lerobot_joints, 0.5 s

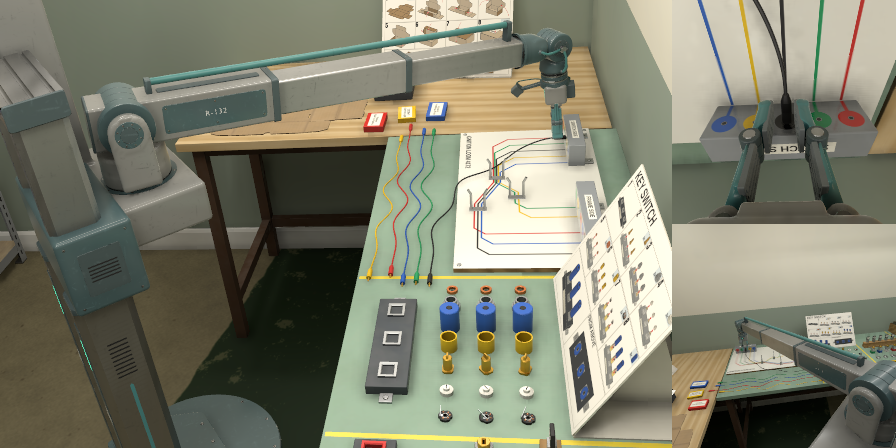R joints 9 85 290 271 -2 -81 31, 1068 -173 71, 6 -4 -100, 64 76 1, 20. Torso joints 698. Base. Camera -263 -1523 1005, 38 76 -53, 85 -51 -12
{"j1.pos": 9.3, "j2.pos": 85.0, "j3.pos": 290.0, "j4.pos": 271.4, "j5.pos": -1.8, "j6.pos": -81.2, "j7.pos": 31.1, "grip.pos": 20, "t1.pos": 697.7, "forward.pos": 0.0, "left.pos": 0.0, "turn_left.pos": 0.0}

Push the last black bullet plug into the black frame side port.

{"j1.pos": 12.6, "j2.pos": 86.3, "j3.pos": 243.5, "j4.pos": 225.4, "j5.pos": -2.6, "j6.pos": -83.0, "j7.pos": 43.7, "grip.pos": 20, "t1.pos": 697.7, "forward.pos": 0.1, "left.pos": 0.0, "turn_left.pos": 0.0}
